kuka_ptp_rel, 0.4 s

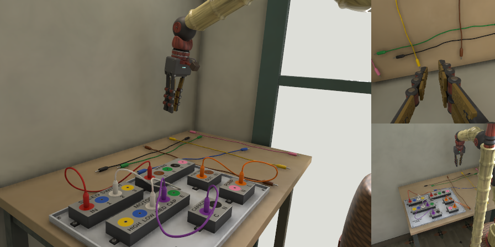R joints -2 38 12 64 0 58 4, 809 26 155, 15 0 -99, 3 100 0, 22. Torso joints 140. Camera 107 736 316, 65 -73 -22, -74 -67 6

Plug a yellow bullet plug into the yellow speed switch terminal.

PTP_REL {A1 3.65, A2 7.52, A3 1.16, A4 -4.94, A5 2.95, A6 -6.55, A7 -13.21}
